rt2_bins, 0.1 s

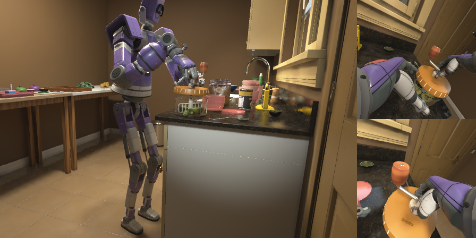R 499 -255 1057, 12 23 -97, 89 -46 0, 21, tips 15 30 123, 23 67 126, 5 65 125, -10 43 56. L 430 -142 1052, 11 -84 -53, -99 -13 0, 96, tips 15 12 123, 24 -106 124, 6 -107 125, -10 -40 66. Base. Camera 1007 -1224 1099, -50 85 -19, 86 51 4

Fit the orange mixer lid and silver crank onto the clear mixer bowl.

0 128 128 125 127 127 129 240 128 128 128 128 128 128 128 128 128 128 128 128 128 128 128 128 128 128 0 128 128 128 128 128 128 128 128 128 128 128 128 128 128 128
